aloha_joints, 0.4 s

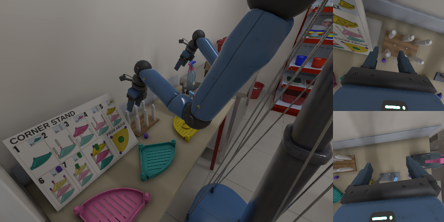R joints 19 16 111 11 -98 162, 581 -347 1125, 50 3 -86, 5 -100 0, 94. L joints -14 16 95 -7 -92 -163, 591 112 1032, 35 4 -93, 7 -100 -1, 54. Torso joints 831. Base. Camera 55 606 1460, 47 -70 -54, -83 -56 0
[-0.252, 0.288, 1.659, -0.126, -1.604, -2.848, 0.57, 0.339, 0.283, 1.931, 0.196, -1.718, 2.830, 1.00, 0.831, 0.000, 0.000, 0.000]

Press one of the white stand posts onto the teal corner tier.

[-0.282, 0.197, 1.648, -0.181, -1.396, -2.765, 0.51, 0.340, 0.281, 1.933, 0.196, -1.718, 2.829, 1.00, 0.832, 0.000, 0.000, 0.000]
